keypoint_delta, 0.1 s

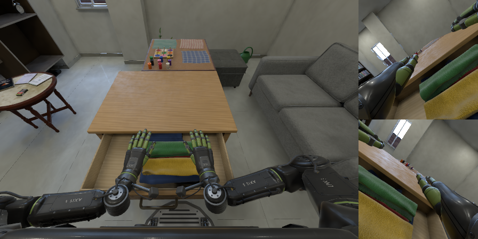R 69 557 266, -9 82 56, -8 -57 82, 28, tips 60 102 75, 27 141 99, 5 148 108, -17 141 101, -39 120 89. L -146 556 260, 7 83 55, -7 55 -83, 30, tips 55 -104 74, 27 -143 97, 4 -154 102, -18 -145 97, -40 -123 85. Base. Head 0 50. Camera 1332, 0 77 64, 100 0 0

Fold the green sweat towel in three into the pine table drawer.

R501500500499502496498497503t496502499i500502498m500505494r500503497l499503497 L500500500500497504500503496t500500500i500501501m500500500r500500500l500500500 B500500500
